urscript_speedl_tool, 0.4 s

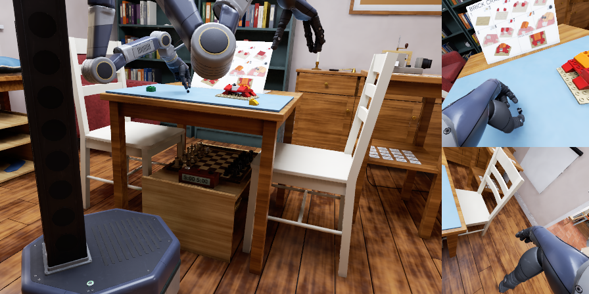R 199 -29 868, 0 100 0, 96 0 29, 96, tips 15 -12 123, 21 106 124, 4 106 125, -13 107 122, -28 104 102. L -144 149 1400, 33 94 -6, -21 1 -98, 16, tips 15 -24 124, 15 -68 125, 6 -44 74, -10 -40 66, -21 -39 60. Base. Camera 912, 2 30 96, 100 -5 0

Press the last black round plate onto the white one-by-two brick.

speedl(in_tool([0.001, 0.000, 0.000, 0.00, 0.00, 0.00]), a=5) # right
rq_move(0) # right
set_thumb([0.000, 0.000, 0.000]) # right
set_index([0.000, 0.000, 0.000]) # right
set_middle([0.000, 0.000, 0.000]) # right
set_ring([0.000, 0.000, 0.000]) # right
set_little([0.000, 0.000, 0.000]) # right
speedl(in_tool([0.010, -0.003, -0.020, -0.04, -0.72, 0.20]), a=5) # left
rq_move(211) # left
set_thumb([0.000, 0.006, 0.002]) # left
set_index([-0.001, -0.008, 0.002]) # left
set_middle([0.000, 0.000, 0.000]) # left
set_ring([0.000, 0.000, 0.000]) # left
set_little([0.000, 0.003, 0.003]) # left
set_base([0.000, 0.000, 0.000])
